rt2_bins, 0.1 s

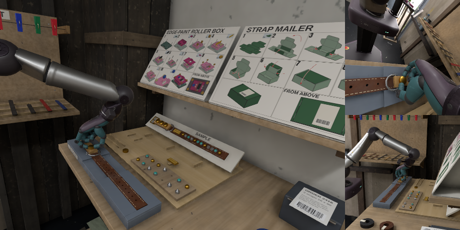R 480 67 35, 0 0 -100, -80 60 0, 8, tips 17 30 106, 18 63 108, 7 44 70, -10 40 62, -21 40 56. Base. Camera 207 -605 402, 69 66 -30, 71 -70 8

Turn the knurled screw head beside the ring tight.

0 129 128 128 127 128 85 255 128 128 128 128 128 128 128 128 127 128 128 127 128 128 128 128 128 128
